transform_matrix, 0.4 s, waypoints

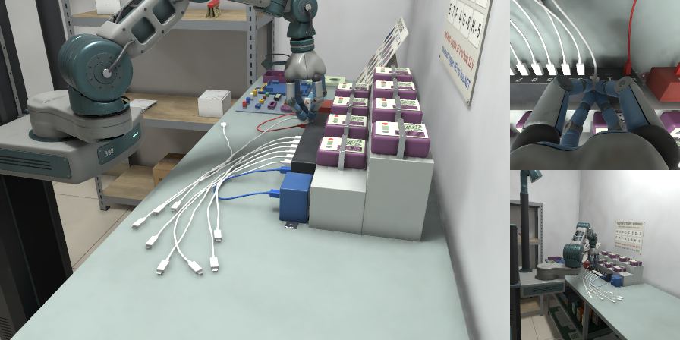R 562 315 904, 13 0 -99, 68 73 9, 10, tips 0 -18 158, 14 0 157, 0 11 158, -10 0 158. Base. Camera 743 -795 1276, -26 86 -44, 96 28 -1
matrix: -0.725 0.675 0.134 0.562 0.682 0.732 0.003 0.315 -0.096 0.094 -0.991 0.904; gripper: 0.010; thumb: 0.000 -0.018 0.158; index: 0.014 0.000 0.157; middle: 0.000 0.011 0.158; ring: -0.010 0.000 0.158
base: 0.000 0.000 0.000

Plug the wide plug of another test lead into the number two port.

matrix: -0.726 0.674 0.138 0.562 0.681 0.732 0.006 0.315 -0.097 0.098 -0.990 0.898; gripper: 0.000; thumb: 0.000 -0.013 0.156; index: 0.008 0.000 0.154; middle: 0.000 0.004 0.154; ring: -0.003 0.000 0.155
